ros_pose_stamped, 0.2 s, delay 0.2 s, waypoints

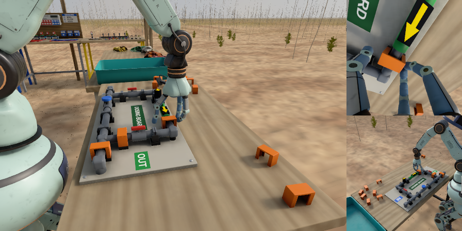R 429 -41 879, 0 -1 -100, 96 -28 1, 48, tips 0 -80 146, 5 4 146, -9 4 145. Base. Camera 106 -597 1197, 44 79 -43, 87 -49 -1
pose: {position: {x: 0.4286, y: -0.0411, z: 0.8785}, orientation: {x: 0.798, y: 0.602, z: -0.001, w: 0.004}}
gripper: {position: 0.0479}
thumb: {thumb_x: 0.0000, thumb_y: -0.0799, thumb_z: 0.1458}
index: {index_x: 0.0054, index_y: 0.0035, index_z: 0.1461}
middle: {middle_x: -0.0089, middle_y: 0.0037, middle_z: 0.1446}
base: {forward: 0.0000, left: 0.0000, turn_left: 0.000}

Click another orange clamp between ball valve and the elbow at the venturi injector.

pose: {position: {x: 0.4333, y: -0.0504, z: 0.9036}, orientation: {x: 0.797, y: 0.604, z: 0.001, w: 0.001}}
thumb: {thumb_x: 0.0000, thumb_y: -0.0789, thumb_z: 0.1458}
index: {index_x: 0.0084, index_y: 0.0045, index_z: 0.1461}
middle: {middle_x: -0.0081, middle_y: 0.0048, middle_z: 0.1451}
base: {forward: -0.0002, left: 0.0003, turn_left: 0.000}
